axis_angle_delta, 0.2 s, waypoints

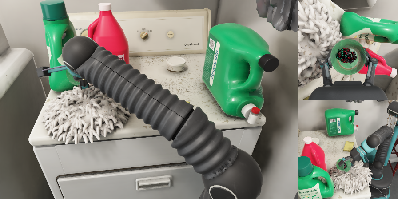R 380 -403 122, 23 -78 -58, 21 -54 81, 72. Camera 238 233 446, -10 -81 -57, -99 13 0

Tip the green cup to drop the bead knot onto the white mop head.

position: 0.0 0.0 -0.3; rotation: -0.28 0.78 0.57 21.2; gripper: 6.2
